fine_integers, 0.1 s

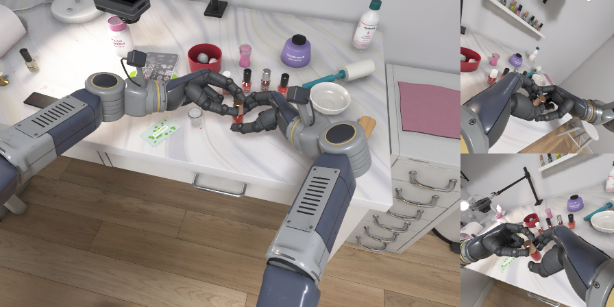R 605 -285 103, 0 85 -53, 100 0 -1, 34, tips 15 23 125, 24 73 125, 6 71 125, -10 41 65, -21 39 59. L 608 -273 133, -13 -94 -31, -99 15 -2, 15, tips 15 -32 124, 24 -62 126, 6 -62 124, -10 -43 56, -22 -42 51. Camera 168 -367 585, 58 13 -81, 24 -97 1
60464,-28488,10287,-16087,-15988,-8869,3433,1512,2254,12457,2360,7259,12546,629,7115,12546,-966,4104,6480,-2110,3875,5912,60791,-27337,13265,13019,-15379,9687,1531,1514,-3189,12415,2375,-6249,12571,646,-6191,12397,-1000,-4297,5590,-2196,-4191,5050

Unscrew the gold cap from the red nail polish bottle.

60521,-28417,10039,-15294,-15242,-9638,3359,1529,2229,12450,2361,7139,12551,630,7136,12546,-968,4002,6542,-2071,3881,5897,60720,-27351,13293,12819,-15264,9909,12,1682,-4036,12197,2290,-5728,12434,628,-5925,12311,-1011,-4319,5580,-2160,-4193,5040
